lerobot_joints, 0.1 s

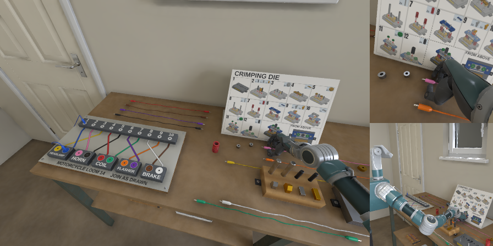R joints 39 50 -46 84 59 -38 34, 650 -236 852, 14 41 -90, 99 -9 12, 11, tips 18 29 106, 17 66 108, 6 43 74, -10 40 66, -22 39 60. Torso joints 707. Base. Camera 134 15 1433, 70 18 -69, 24 -97 0
{"j1.pos": 38.7, "j2.pos": 50.5, "j3.pos": -45.9, "j4.pos": 83.7, "j5.pos": 59.1, "j6.pos": -37.6, "j7.pos": 34.5, "grip.pos": 11, "thumb_x.pos": 17.6, "thumb_y.pos": 28.5, "thumb_z.pos": 106.1, "index_x.pos": 17.4, "index_y.pos": 65.6, "index_z.pos": 107.7, "middle_x.pos": 6.5, "middle_y.pos": 43.3, "middle_z.pos": 74.2, "ring_x.pos": -9.8, "ring_y.pos": 40.3, "ring_z.pos": 65.8, "little_x.pos": -21.5, "little_y.pos": 38.7, "little_z.pos": 59.6, "t1.pos": 706.9, "forward.pos": 0.0, "left.pos": 0.0, "turn_left.pos": 0.0}

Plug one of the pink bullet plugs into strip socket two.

{"j1.pos": 38.2, "j2.pos": 49.8, "j3.pos": -46.0, "j4.pos": 82.7, "j5.pos": 59.1, "j6.pos": -36.4, "j7.pos": 33.8, "grip.pos": 12, "thumb_x.pos": 17.7, "thumb_y.pos": 28.5, "thumb_z.pos": 106.1, "index_x.pos": 17.8, "index_y.pos": 65.5, "index_z.pos": 108.1, "middle_x.pos": 6.5, "middle_y.pos": 43.4, "middle_z.pos": 74.4, "ring_x.pos": -9.9, "ring_y.pos": 40.3, "ring_z.pos": 65.2, "little_x.pos": -21.3, "little_y.pos": 38.7, "little_z.pos": 59.6, "t1.pos": 706.9, "forward.pos": 0.0, "left.pos": 0.0, "turn_left.pos": 0.0}
